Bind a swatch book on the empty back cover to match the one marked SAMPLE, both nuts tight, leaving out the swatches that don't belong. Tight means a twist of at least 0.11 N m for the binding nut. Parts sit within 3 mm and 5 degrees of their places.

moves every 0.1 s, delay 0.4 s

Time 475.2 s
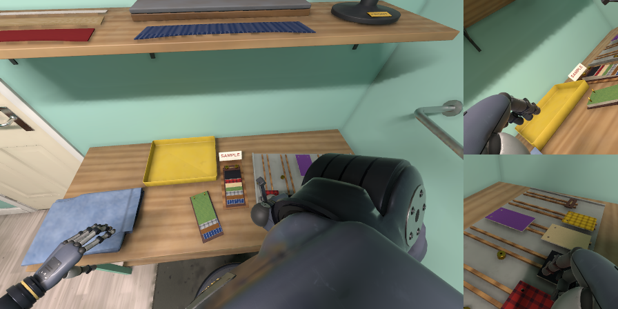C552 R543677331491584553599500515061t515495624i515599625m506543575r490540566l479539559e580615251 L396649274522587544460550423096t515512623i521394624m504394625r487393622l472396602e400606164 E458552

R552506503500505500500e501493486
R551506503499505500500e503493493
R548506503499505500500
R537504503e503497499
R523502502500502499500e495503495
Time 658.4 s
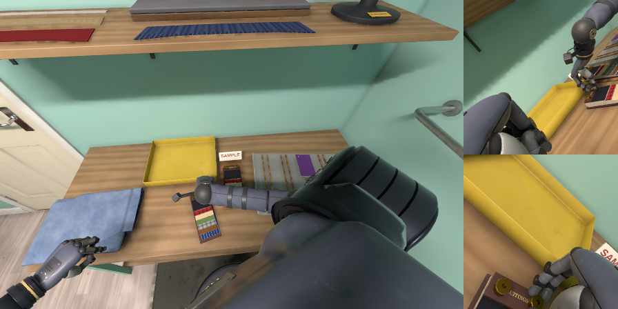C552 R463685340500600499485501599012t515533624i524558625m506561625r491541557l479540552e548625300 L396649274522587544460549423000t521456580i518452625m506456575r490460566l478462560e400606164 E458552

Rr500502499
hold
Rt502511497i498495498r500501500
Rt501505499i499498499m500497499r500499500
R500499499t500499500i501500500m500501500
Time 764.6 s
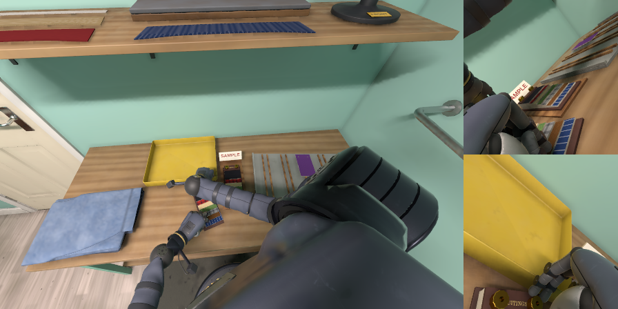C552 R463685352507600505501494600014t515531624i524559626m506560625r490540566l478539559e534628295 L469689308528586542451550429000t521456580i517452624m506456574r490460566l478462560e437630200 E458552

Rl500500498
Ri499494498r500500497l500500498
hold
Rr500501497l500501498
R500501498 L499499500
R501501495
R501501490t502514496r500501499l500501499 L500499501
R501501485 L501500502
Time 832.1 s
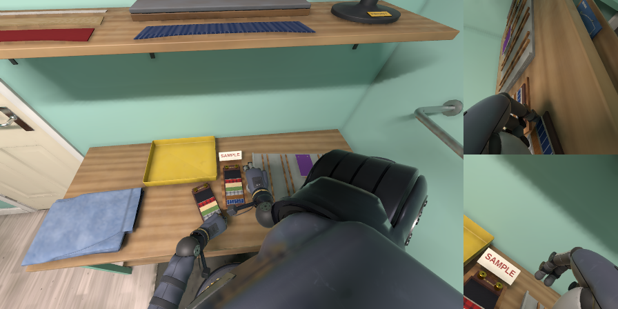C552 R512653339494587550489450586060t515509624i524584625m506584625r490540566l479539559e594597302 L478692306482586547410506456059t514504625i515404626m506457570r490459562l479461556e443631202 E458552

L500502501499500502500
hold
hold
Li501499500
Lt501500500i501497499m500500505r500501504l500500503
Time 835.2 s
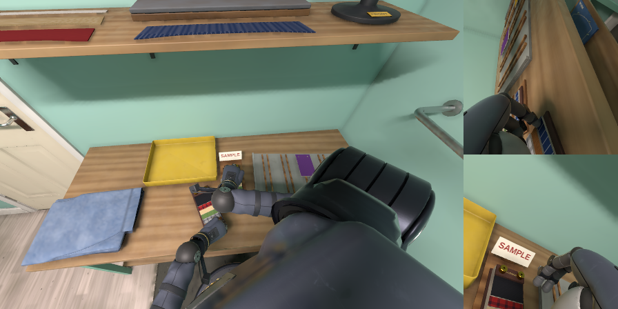C552 R492657340505596527522472593037t515521624i523573625m506573625r490540566l479539559e564622295 L478692302481586547410504456044t510492627i513411627m507455563r490457556l478458551e443631198 E458552

R479511503492513501500i500496500m500496500e461502496
R479518502496508501500t500501500i501500500m500499500
R478525501t501509498i500496499m500496499r500500499l500500499
R480530501t500502500i500499500m500499500r499500500l501500500
R484531501t501511497i499494499m500495498r500500498l500500499
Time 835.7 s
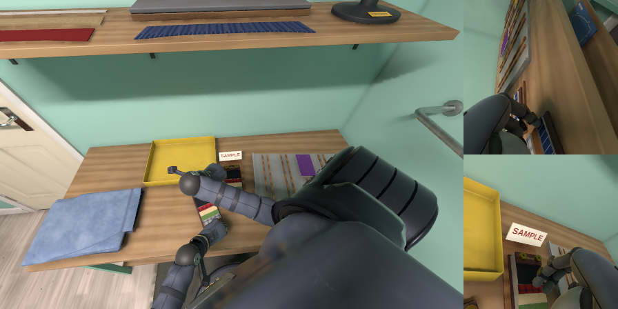C552 R476661342508600506548491587034t515522624i523572625m506571625r490540566l479539559e536629291 L478692301481586547410504456044t510492627i513411627m507455563r490457556l478458551e443631196 E458552

R488526500t499499500i500501500m500500501r500500501l500500501
R492519500t500508498i500496499m500496499r500500499l500500499
R496510500t499493502i501502501m500502501r500500501l500500501
Ri500501501
hold
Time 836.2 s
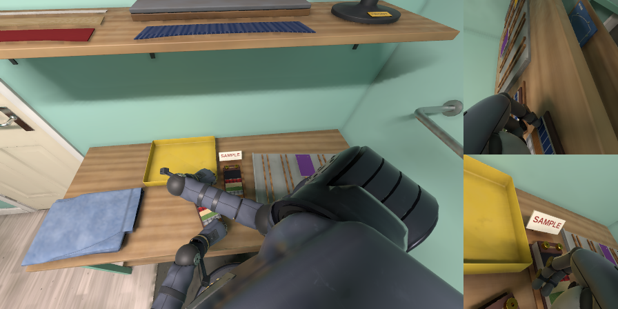C552 R466675343508600502554494584023t516529623i523568625m506567624r490540565l479539559e524629289 L478692301481586547410504456044t510492627i513411627m507455563r490457556l478458551e443631196 E458552

hold
R500500500
R500501500t500501500
R501504503499500500500i500499500m500499500 L500505497
R502508505t500502500i500498500m500498500 L500505498
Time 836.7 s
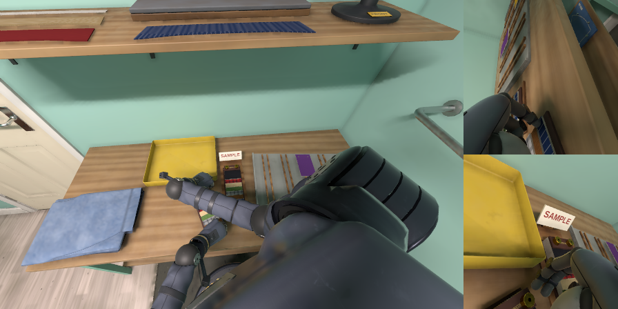C552 R464680342507600502554494584027t515526624i524568625m506568625r490540566l478539560e521628289 L478692301481586547410504456044t510492627i513411627m507455563r490457556l478458551e443631196 E458552

R502510505t501506499i500497500l500500499 L500505499
R501509502t500501500i500499500l501500500
R500506501t501508498i500496499m500497499r500500499l501500499 L500506499
R500504500t500498500i501500500m500500501r500500501l500500501
R500503500t500498501
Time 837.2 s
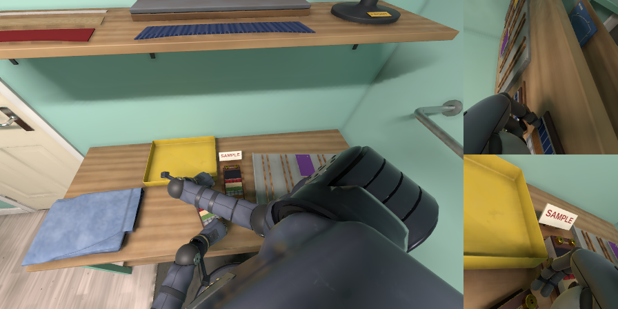C552 R464682344507600501554495584025t515527624i523567625m506567625r490540566l478539560e521628290 L478692301481586547410504456044t510492627i513411627m507455563r490457556l478458551e443631197 E458552

Ri500502500r500500501
hold
Rl501500499
hold
hold
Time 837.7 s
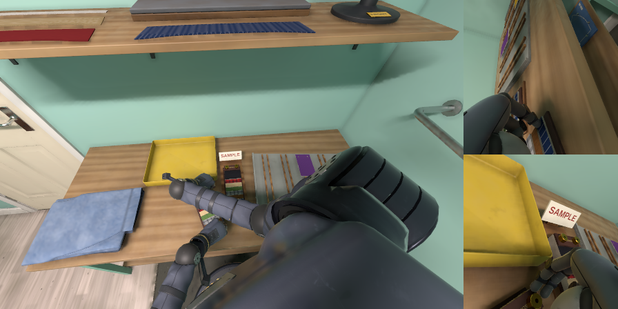C552 R464685344507600501554495584022t515529624i524565625m506566626r490540566l478539560e521628290 L478692301481586547410504456044t510493627i513412627m507455563r490457556l478458551e443631197 E458552

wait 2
Rt500506500i500497501m500494500
hold
Rt500506499i500496500m500494499
Rt500505499i500494499m500494499
Rt500500499i500494499m500499499
Rt500504498i499498499m500497498r500500499
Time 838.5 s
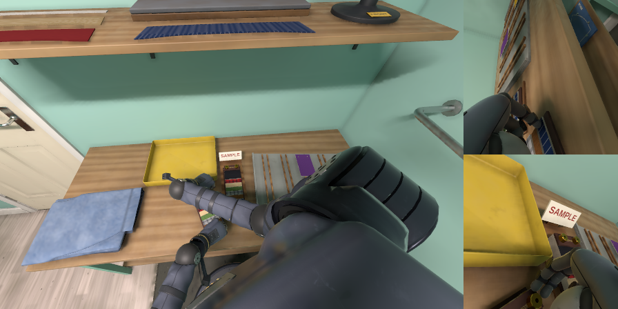C552 R464685344507600501554495584021t515529625i524565625m506565626r490540567l479539559e521628290 L478692301481586547410504456043t510493627i514413628m507455563r490457556l477459551e443631197 E458552

Rt501509498i499497499m500495498r500500497l500500498
Rt501510498
Ri499495499r500500497l501500497
Rr500500497
Rr500500497l501500498
Rr500500497l500500498
hold
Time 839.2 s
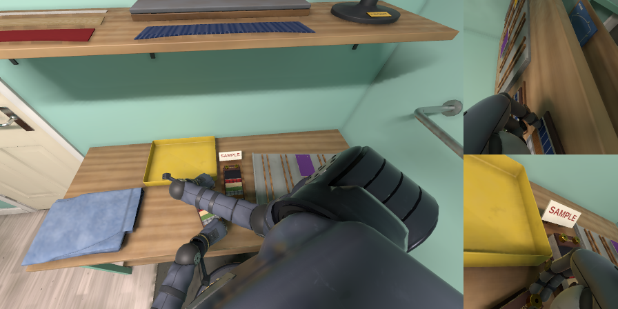C552 R464685344507600501554495584012t515534624i524561625m506561626r490540564l479539558e521628290 L478692301481586547410504456043t510493627i514413628m507455563r490457556l478458551e443631197 E458552

Rr500500497l500500498
hold
R499500501
Rr499501498l500501499
hold
Rt501510497m500493497l500501499
Rt501511497i499494498r500501499l500501499
R499500501500499500500t502515495i499492497m500491496r500502499
R499500501500493500500t503522492i498489496m499488494
R499500501500486500500t503523491i498489496m499487494l500501500
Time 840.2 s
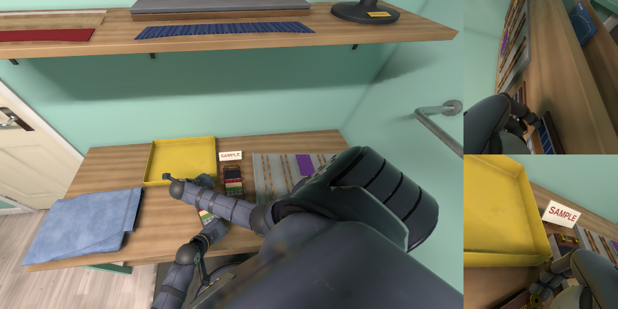C552 R464685344507600501554495584012t515534624i524561626m506561626r490541557l479540552e521628290 L478692301481586547410504456043t510493627i514413628m507455563r490457556l478458551e443631197 E458552

R499500501500482500500t503523491i498489496e522501507
R500500501500481501500
R500500501500480501500t501523491i498488496m500489495e526498512
R499500501500481500500
R499500501500488500500
hold
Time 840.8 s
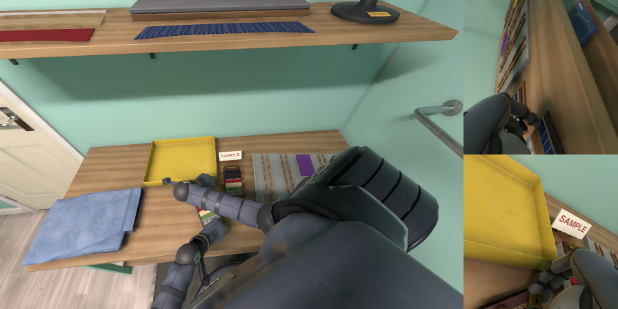C552 R464685344507600503536495593010t517535624i524561625m505559625r490542556l478542551e526629291 L478692302481586547410504456043t510493627i514413628m507455563r490457556l478458551e443631197 E458552

Rt498523491r500501499
hold
R500500501500499500500t497524490
R500500501500493500500t497525489i497488495m501489494
R500500501500486500500
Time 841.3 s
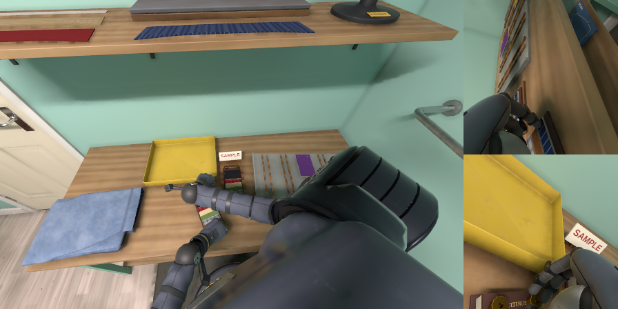C552 R464685344506600504515495599009t518535624i524560625m505559625r490543556l478542551e535628295 L478692302481586547410504456043t510493627i514413628m507455563r490457556l478458551e443631197 E458552

R500500501500489500500
R500500502500495500500
hold
R499500501t495525489
R499500501500499501500
R500500501500493501500
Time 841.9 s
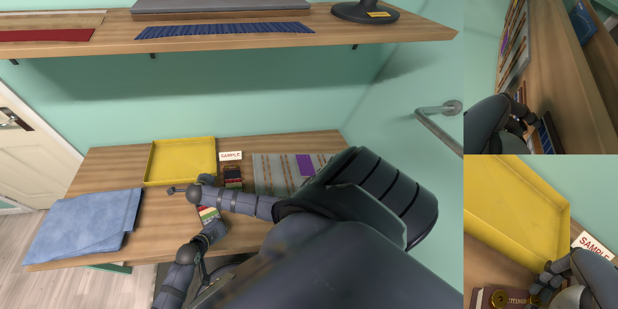C552 R464685344506600505502495600010t519535624i524560625m506559625r490543556l478542551e539627296 L478692302481586547410504456043t510493627i514413628m507455563r490457556l478458551e443631197 E458552

R500500501500486500500e516495511
R500500502500482500500t494524490
R500500502500481500500
R500500501500481500500
R501500502500482501500
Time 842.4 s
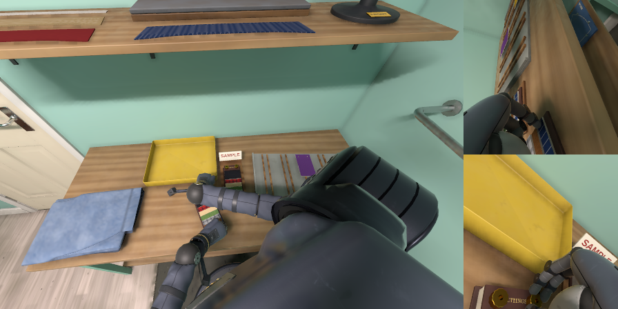C552 R464685344505600505497495600010t518535624i524560625m506560625r490543556l478542551e541627297 L478692302481586547410504456043t510493627i514413628m507455563r490457556l478458551e443631197 E458552

R501500502500488501500i498489496
R501500502500495500500
hold
hold
R500501502500492500500i498491497
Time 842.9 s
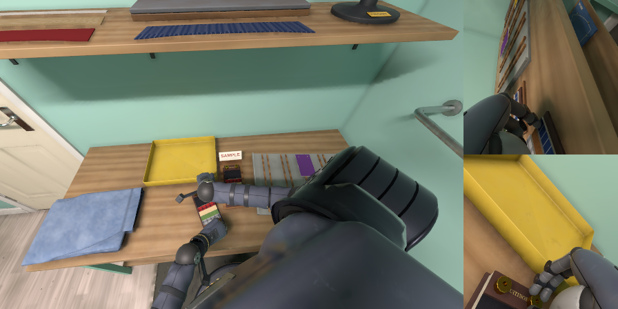C552 R464685344503600507464495593010t516534624i524559625m506560625r490543556l478542551e550623303 L478692302481586547410504456043t510493627i514413628m507455563r490457556l478458551e443631197 E458552

R501501502500485500500
R501501502500482500500t498523491m499488495
R501501503500482500500
R501501503500488500500e509490514
hold
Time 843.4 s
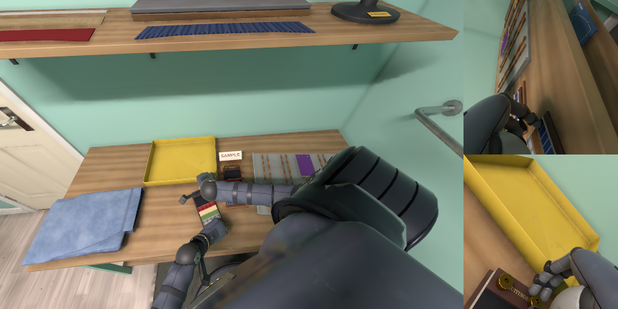C552 R464685344503600507456495590010t514535624i524559625m507561625r490543556l478542551e553622305 L478692302481586547410504456043t510493627i514413628m507455563r490457556l478458551e443631197 E458552

hold
hold
R501501503500493500500t499521491i498493497m500489495
R501501503500485500500t499521492
R501501503500481500500t499520492i498493498
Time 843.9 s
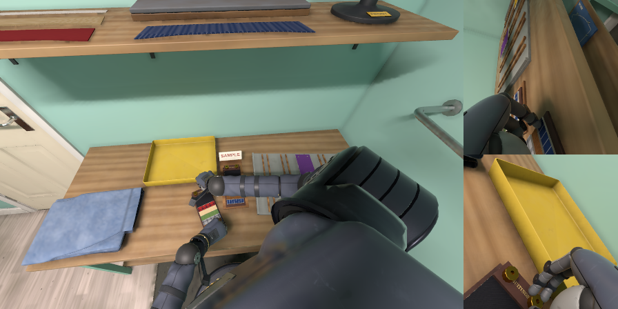C552 R464685344501600507436495577010t514534624i524559625m506560625r490543556l478542551e558617311 L478692302481586547410504456043t510493627i514413628m507455563r490457556l478458551e443631197 E458552

R501501503500480500500m500489496
R501501503500480500500i498493498
R500501503500481500500m500490496
R500501503499481500500
R500501503499481500500t500520493
